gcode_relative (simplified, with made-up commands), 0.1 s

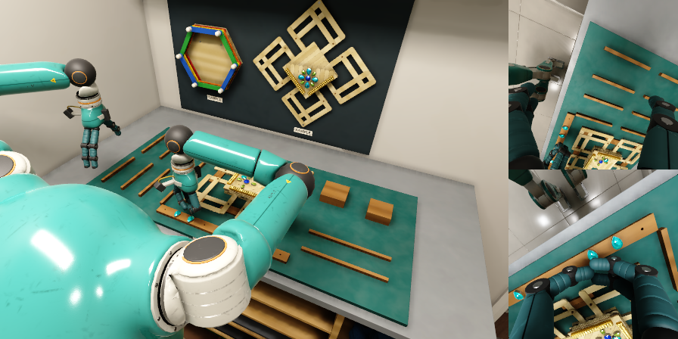R 378 37 867, 0 0 -100, 46 89 0, 0, tips 0 -7 129, 12 4 130, -12 4 130. L 392 338 979, 1 0 -100, 94 33 1, 126, tips 0 88 138, 12 -86 139, -12 -87 139. Base. Camera -139 -399 1507, 73 33 -60, 42 -91 2

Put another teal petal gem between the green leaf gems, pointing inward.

T1 G91 G1 X0.1 Y0.0 Z1.8 A0.0 B0.0 C3.5 S2.2
T1 M100 (thumb) 0.0 -4.9 -0.1
T1 M100 (index) 0.0 6.5 0.7
T1 M100 (middle) 0.0 5.5 -0.1
